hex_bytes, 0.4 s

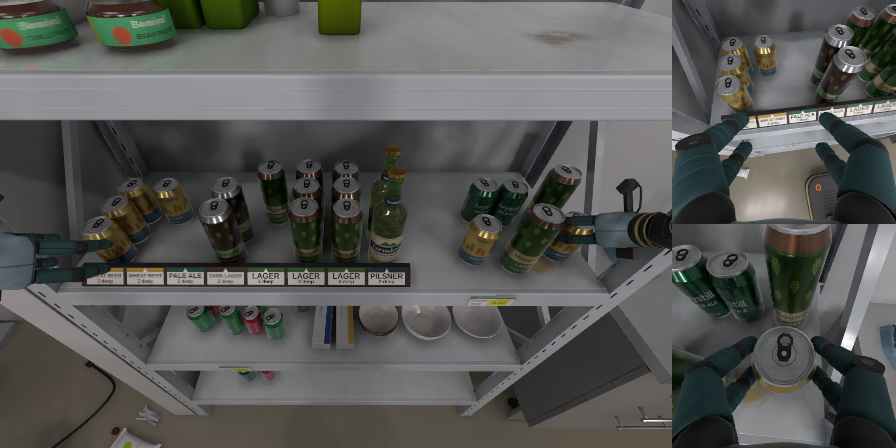R 524 463 447, -6 70 71, 100 0 8, 53, tips 19 -34 131, 19 35 131, -19 35 131, -19 -36 131. L -399 350 284, 10 71 70, 99 -1 -14, 72, tips 19 44 131, 19 -44 131, -19 -44 131, -19 45 131. Base. Head 0 45. Camera 556, 0 71 71, 100 0 0

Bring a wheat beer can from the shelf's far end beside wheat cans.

84F8067C38047E0803A8A8008008008008008008008008008008008008038048028008008005B5800800800800800800800800800800800800800800800800800
